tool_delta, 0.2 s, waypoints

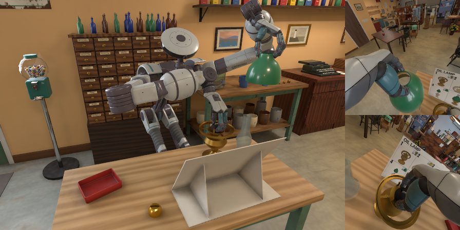R 224 482 947, -1 100 0, 28 1 -96, 45, tips 21 23 153, 30 89 154, 5 89 155. L 455 143 1043, -17 93 -34, -89 0 46, 55, tips 21 -20 153, 30 -94 155, 5 -95 154. Camera 676, 0 41 91, 100 1 0

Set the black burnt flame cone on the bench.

R500500483500500500485t501515498i500492498m500494499 L500500499500500500485t503475496i499517497m500509497
